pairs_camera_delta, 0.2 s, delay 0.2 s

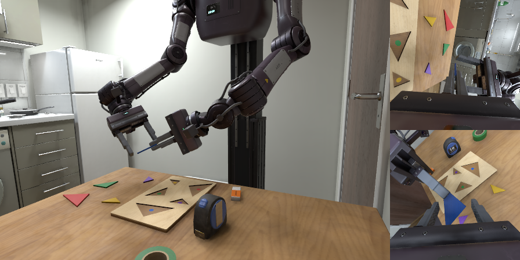R -150 45 658, 55 76 -33, -81 39 -44, 70. L -111 42 639, -86 40 32, -43 -90 -2, 3. Camera 258, -3 -99 -15

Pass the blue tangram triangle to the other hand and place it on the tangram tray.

R: position x=-38 y=-34 z=+24 rotation rx=+0.8 ry=-6.2 rz=+10.6 | L: position x=+1 y=+0 z=-4 rotation rx=-0.2 ry=-0.7 rz=-0.4 grip=-3
